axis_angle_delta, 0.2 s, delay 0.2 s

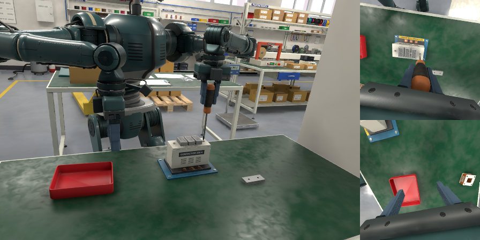R 423 -304 189, 2 1 -100, 94 -35 2, 80. L 434 38 252, -1 0 -100, 44 90 -1, 29. Base. Camera 960 -567 470, -69 63 -35, 65 75 8

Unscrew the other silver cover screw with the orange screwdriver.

right position: 0.0 0.0 0.0; rotation: -0.25 -0.97 0.01 0.1
left position: 0.0 0.0 -0.6; rotation: 0.00 -0.01 1.00 17.6; gripper: 0.1
base: 0.0 0.0 0.0
